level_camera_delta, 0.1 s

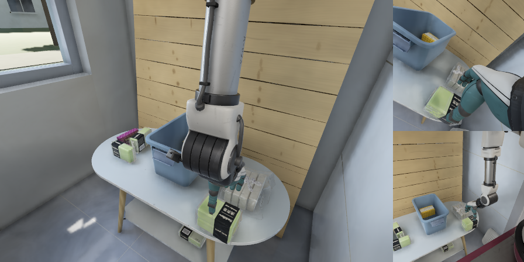R 74 384 351, 0 100 0, 53 0 85, 79, tips 15 1 125, 21 94 126, 4 95 125, -12 97 122. Camera 901, 2 49 87, 100 -3 0

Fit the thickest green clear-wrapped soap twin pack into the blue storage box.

R500500500500500500506t500496499i500502500m500501500r500500500
